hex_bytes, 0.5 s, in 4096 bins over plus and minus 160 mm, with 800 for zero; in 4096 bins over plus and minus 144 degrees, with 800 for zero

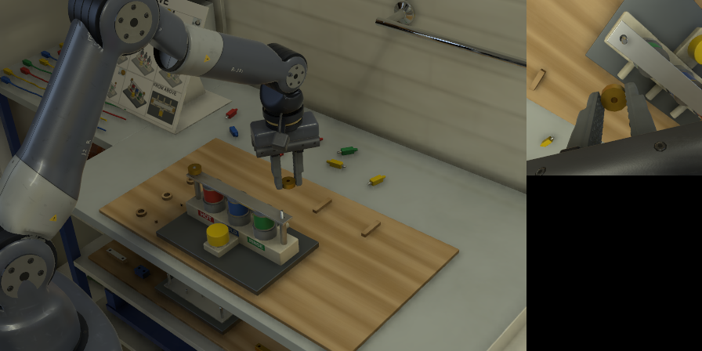R -16 848 1193, 0 100 1, -98 1 -21, 25. Base. Camera 1768, -4 57 82, 100 7 0

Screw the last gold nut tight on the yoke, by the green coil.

A1292972A8038016E2FFA800800800
